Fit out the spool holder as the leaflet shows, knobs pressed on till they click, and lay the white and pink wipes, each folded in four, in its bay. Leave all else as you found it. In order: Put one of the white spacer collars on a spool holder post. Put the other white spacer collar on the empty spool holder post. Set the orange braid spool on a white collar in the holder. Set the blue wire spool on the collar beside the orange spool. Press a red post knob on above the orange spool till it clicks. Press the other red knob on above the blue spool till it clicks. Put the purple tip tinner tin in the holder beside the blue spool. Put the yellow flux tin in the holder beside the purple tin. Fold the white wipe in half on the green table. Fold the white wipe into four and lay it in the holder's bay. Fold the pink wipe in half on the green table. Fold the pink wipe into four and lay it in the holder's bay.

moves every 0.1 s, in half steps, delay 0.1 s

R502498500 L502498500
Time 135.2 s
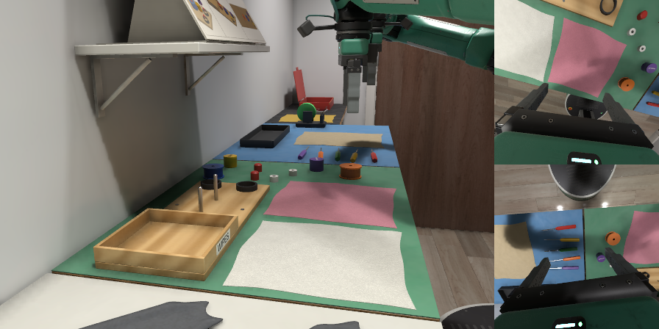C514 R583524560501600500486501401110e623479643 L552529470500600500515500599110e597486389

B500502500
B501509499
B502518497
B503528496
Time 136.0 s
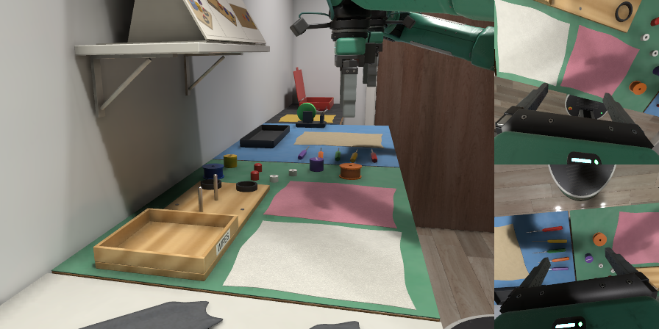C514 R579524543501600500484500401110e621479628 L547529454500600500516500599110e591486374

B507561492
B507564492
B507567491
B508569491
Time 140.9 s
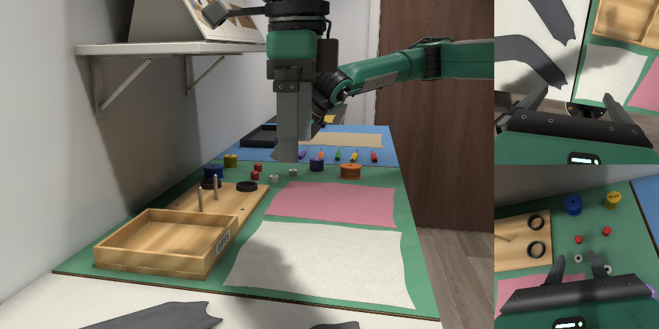C514 R517566517442580515525500597046e626508560 L516529377500600500525500597110e552486292

hold
hold
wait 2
R504496498
R504494498
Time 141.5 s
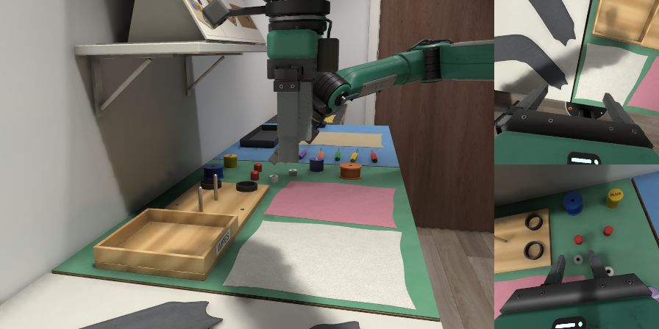C514 R516567517442580515525500597046e626509560 L516529377500600500525500597110e552486292

hold
hold
hold
R494522501500502500500
R488546501
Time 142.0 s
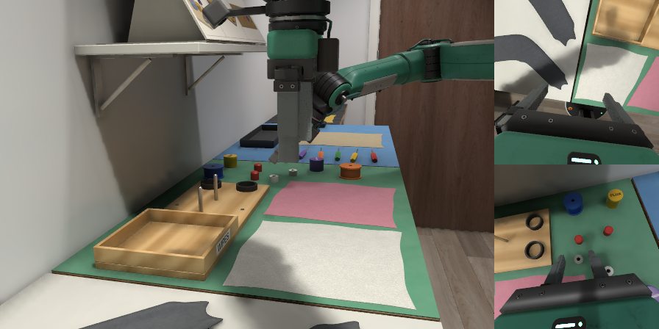C514 R516566517442580515524500597046e626509560 L516529377500600500525500597110e552486292

R492556501e483516492
R498548500
R500526498
hold
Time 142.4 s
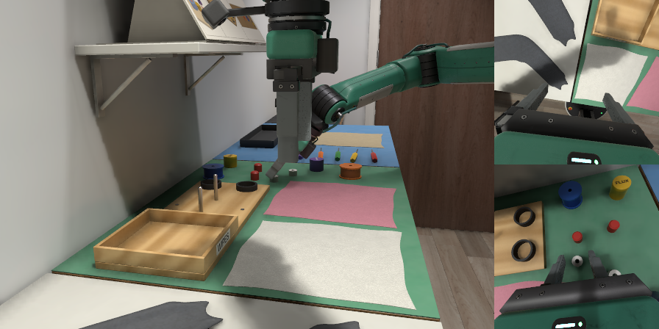C514 R514577518442580515525500597046e624512559 L516529377500600500525500597110e552485292

hold
R502498500500500500460
R502498500500500500460
R502498500500500500466
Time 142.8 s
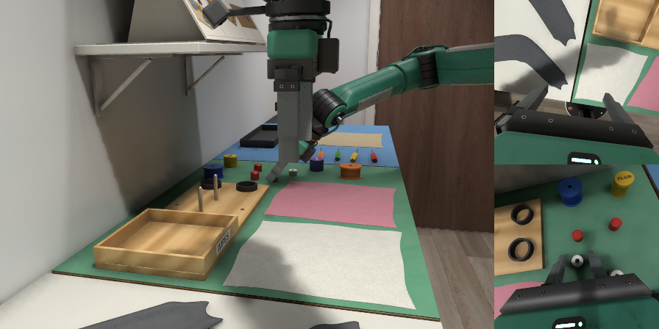C514 R514578517442580515525500597034e623513558 L516529377500600500525500597110e552485292

hold
hold
hold
R502476498
R499452492
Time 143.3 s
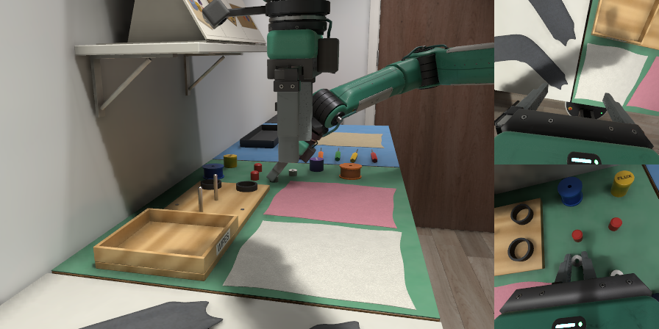C514 R515578517442580515525500597020e623513558 L516529377500600500525500597110e552485292

R487436473
R474434453
R461444432
R454460419e424482459
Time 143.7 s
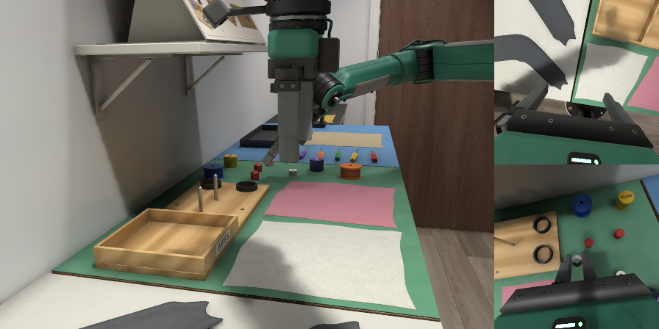C514 R510565511442580515525500597020e619509557 L516529377500600500524500597110e552485292

R451468413e419484451
R451470413e421488445
R451474413e424494443
R451476413e428492438
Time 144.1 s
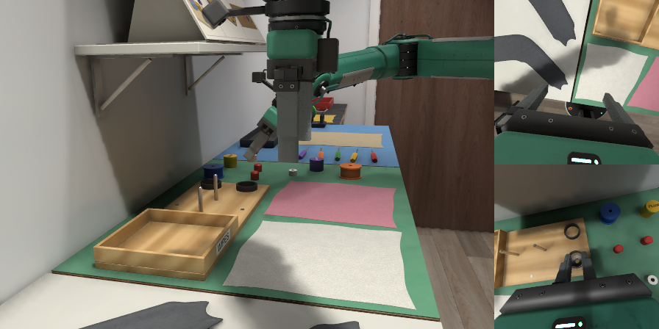C514 R499559492442580515525500597019e603505547 L516529377500600500525500597110e552486292

R451482411e427494430
R451486411e430494426
R449488412
R449488414
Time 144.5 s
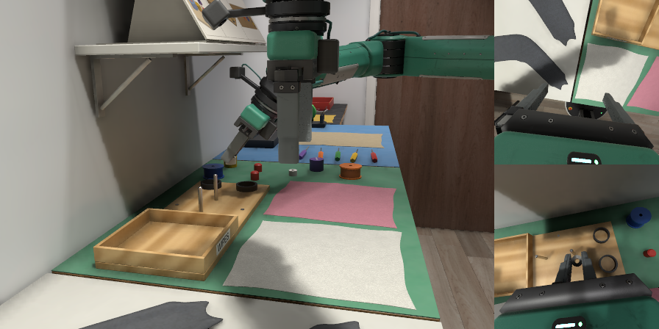C514 R488555473442580515525500597019e588504532 L516529377501600500525500597110e552486292

R451492413
R456496421
R469508441
R482518466
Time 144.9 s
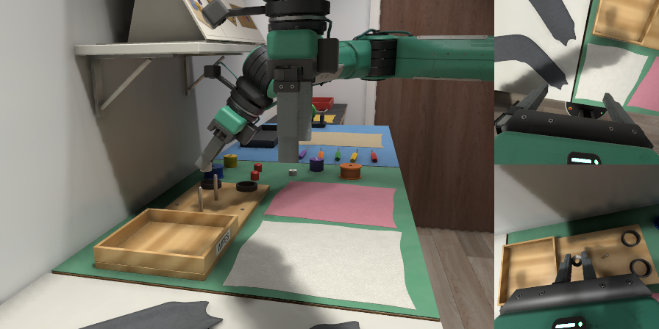C514 R478555455442580515525500597019e576504515 L516529377500600500525500597110e552486292

R494520487
R500516498
R502508500
hold
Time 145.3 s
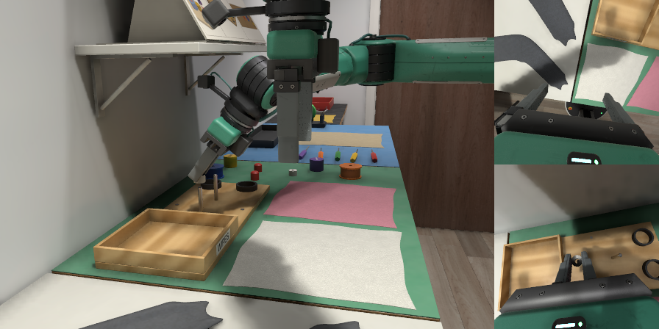C514 R476559452442580515525500597019e573506510 L516529377500600500525500597110e552486292

hold
R502498502
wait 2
R504498503
R505498505
hold
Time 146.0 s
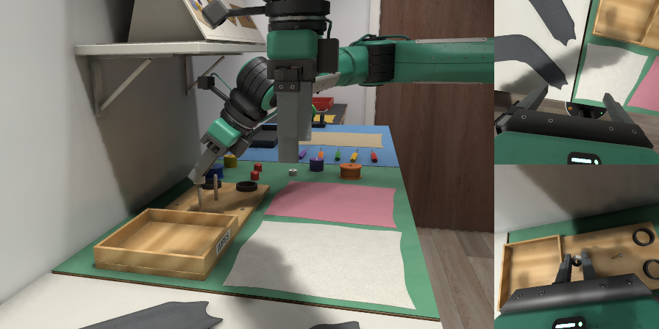C514 R476559452442580515525500597019e574507510 L516529377500600500525500597110e552486292

hold
hold
R502508500
R502518500
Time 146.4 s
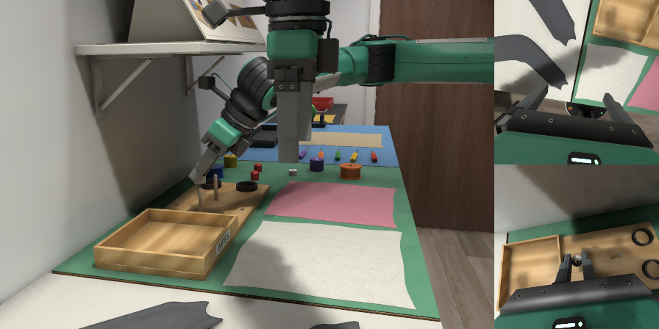C514 R476559452442580515525500597019e574507510 L516529377500600500525500597110e552486292

R502528502
R502534502
R502542502
R502548502
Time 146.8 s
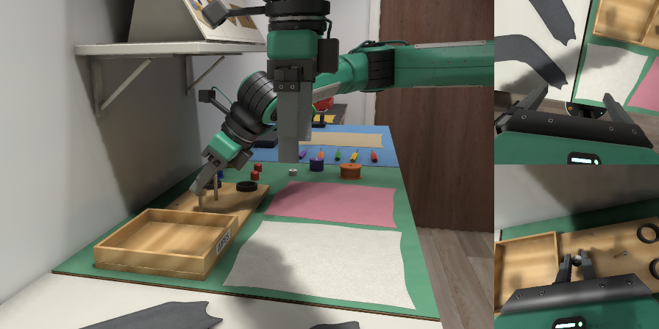C514 R476566452442580515525500597019e574510510 L516529377500600500524500597110e552486292

R502546502
R500538502500500500513e499516492
R502520502
R502504502
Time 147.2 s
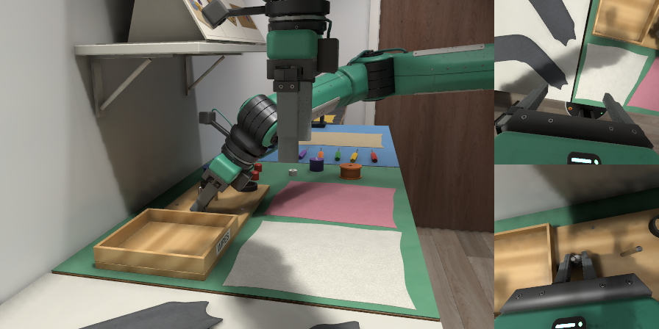C514 R476576452442580515525500597031e573515509 L516529377500600500525500597110e552486292

hold
hold
hold
R520478500
R538460501500500500503
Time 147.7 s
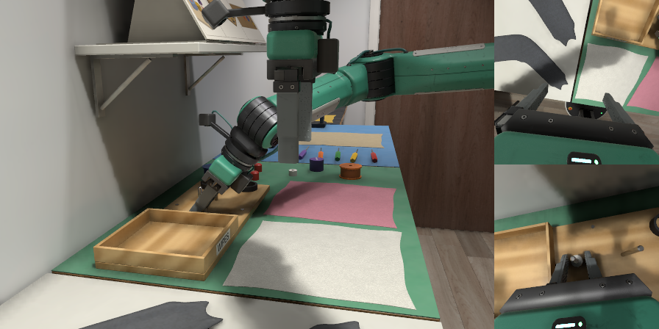C514 R476576452442580515525500597032e573515509 L516529377500600500525500597110e552485292

R554454526
R559458555500500500503
R556468578
R551476588500500500503
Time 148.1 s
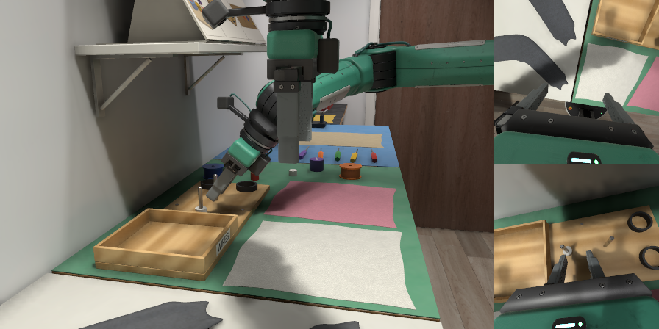C514 R486568457442580515525500597038e579510519 L516529377500600500525500597110e552485292

R550482593e560486577
R550484593e563486573
R550486593e565488569
R551488590500500500504
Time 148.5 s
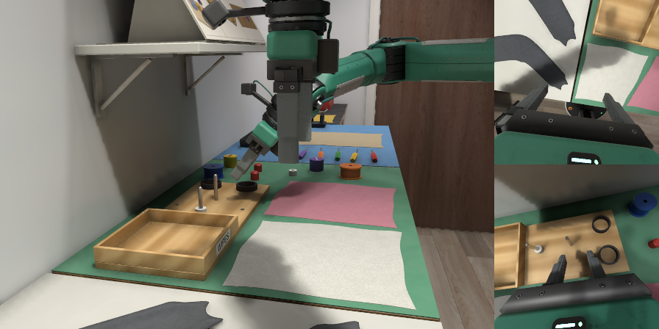C514 R497563479442580515525500597041e595506540 L516529377500600500525500597110e552486292

R553494590
R555498590
R557504586
R559506585e580502547
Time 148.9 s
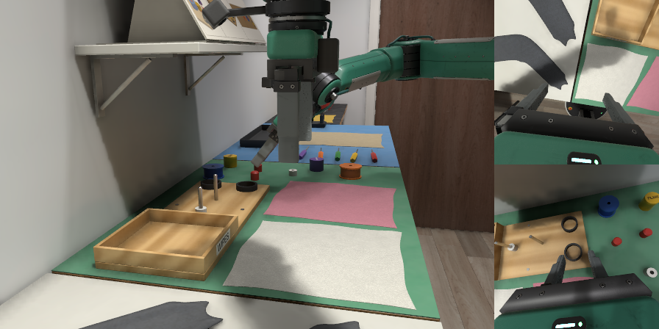C514 R507562496442580515525500597045e608506550 L516529377500600500525500597110e552486292

R559510585e582496542
R559512583
R558514581
R558512579
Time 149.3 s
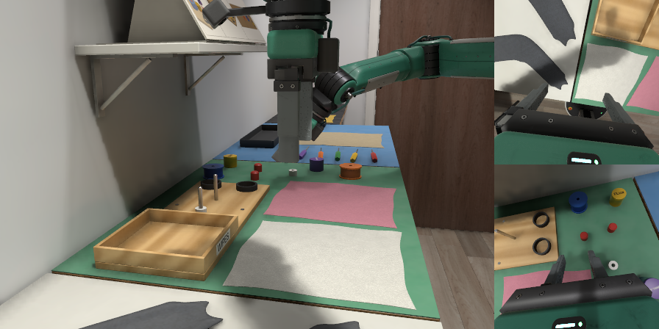C514 R520564515442580515525500597045e627507560 L516529377500600500525500597110e552486292

R548510567500502500500
R536506548
R519502524
R507500507
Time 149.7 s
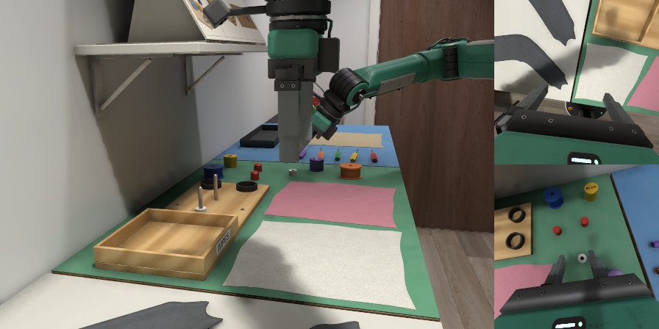C514 R530567530442580515526500597045e643508565 L516529377500600500524500597110e552486292

hold
hold
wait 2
R500498498
R500498496
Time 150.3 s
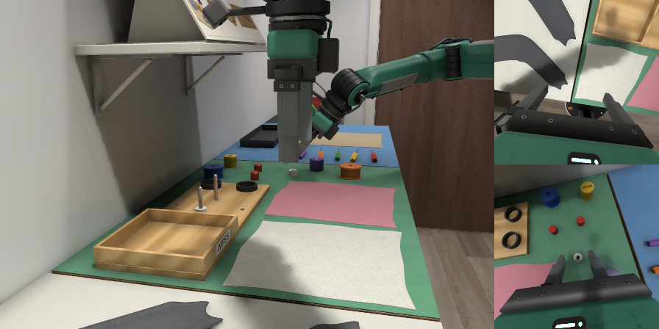C514 R531567531442580515526500597045e644508565 L516529377500600500525500597110e552486292

hold
hold
hold
R492520501
R484542504e473508493
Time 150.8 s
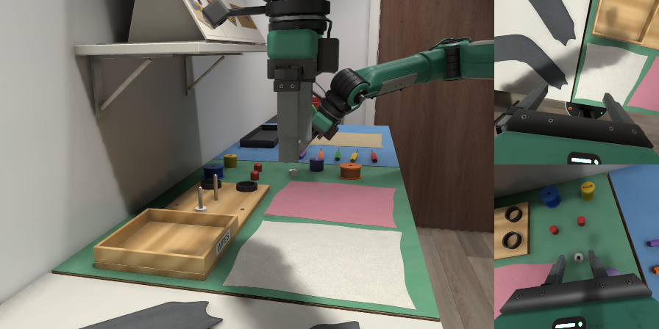C514 R530567530442580515526500597045e644508565 L516529377500600500525500597110e552486292

R486552502
R492544501
R500526500
R502506500
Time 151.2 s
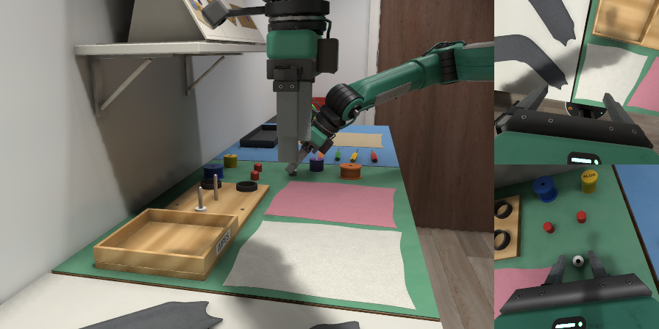C514 R527578531442580515526500597045e640511564 L516529377500600500525500597110e552486292

hold
R502498498500500500460
R502496498500500500460
R502496498500500500460
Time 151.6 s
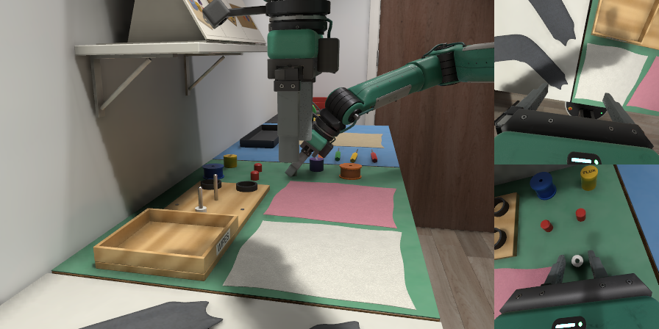C514 R528579531442580515526500597044e640511564 L516529377500600500525500597110e552485292

R502498500500500500477
R502498500
hold
hold
R500476498
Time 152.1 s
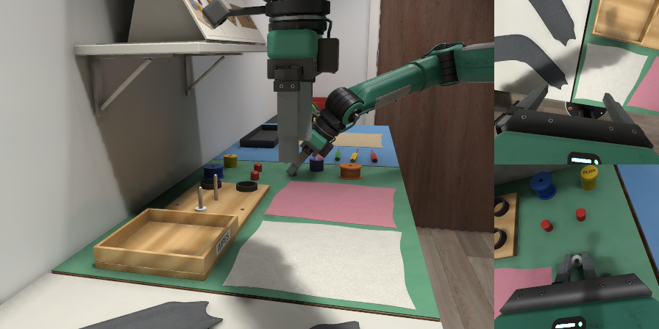C514 R528579531442580515526500597020e640511564 L516529377500600500525500597110e552485292

R497454492
R485438478
R471434459
R456444441e433478482
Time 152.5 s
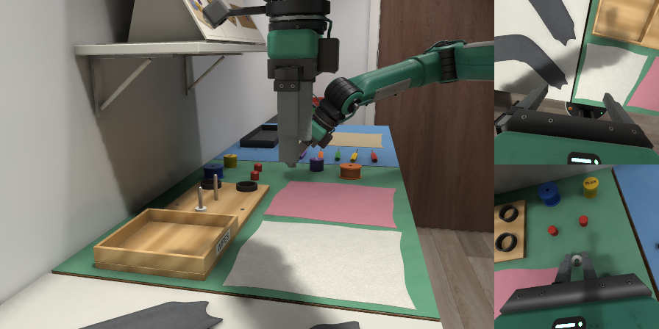C514 R526571529442580515526500597020e639509564 L516529377500600500525500597110e552485292

R447458430
R442468424
R442472424
R440472423e416488458
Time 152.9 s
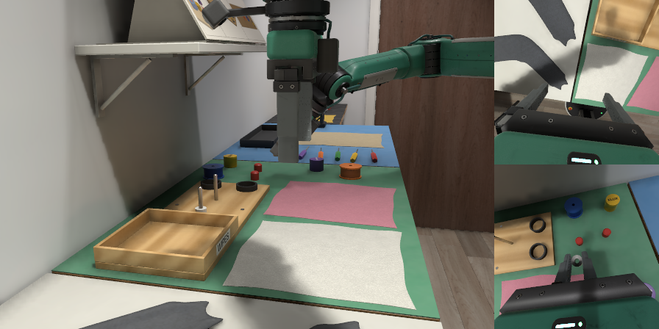C514 R515561515442580515526500597020e624506559 L516529377500600500525500597110e552486292

R440476423e416490452
R440480421e417490446
R442486422
R442490422
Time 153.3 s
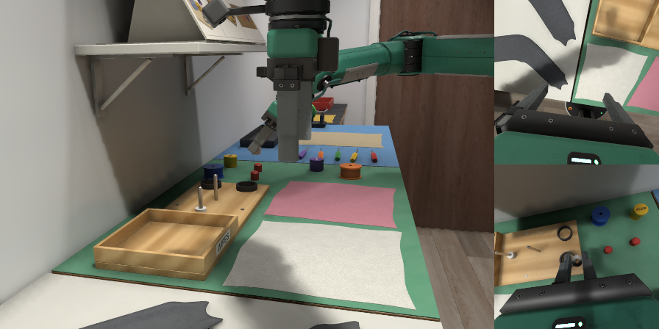C514 R501556498442580515526500597020e606503548 L516529377500600500525500597110e552486292

R440488421
R442494424
R447496432
R461506448
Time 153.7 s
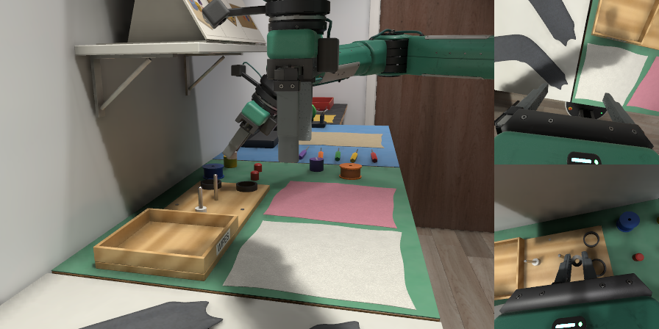C514 R488555481442580516526500597020e590503535 L516529377500600500525500597110e552486292

R478516470
R491520489e488510485
R500518498e493506491
hold
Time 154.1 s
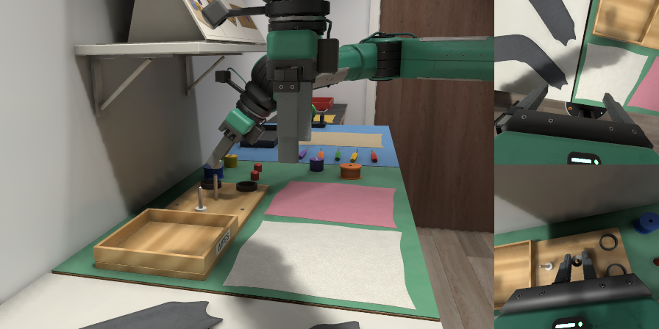C514 R482558473442580516526500597020e584505527 L516529377501600500525500597110e552486292

hold
hold
R502498502
hold
hold
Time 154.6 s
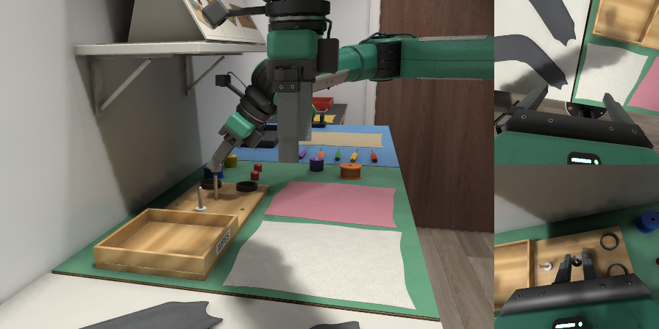C514 R482559473442580515526500597020e584505527 L516529377500600500524500597110e552485292

R502498502
hold
R502498502
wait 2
R500510502
R498526502
R500544500
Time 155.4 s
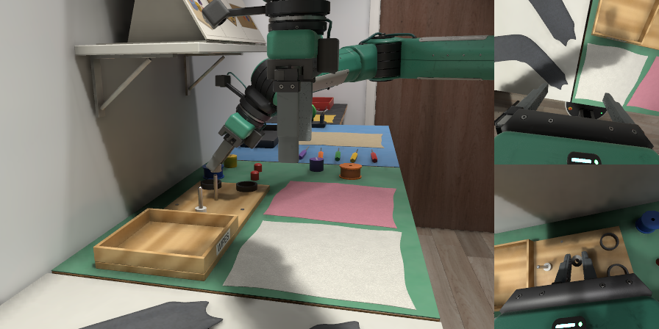C514 R482561474442580516526500597020e584506527 L516529377500600500525500597110e552485292

R502558500
R500558500
R502550500500500500511
R502528502
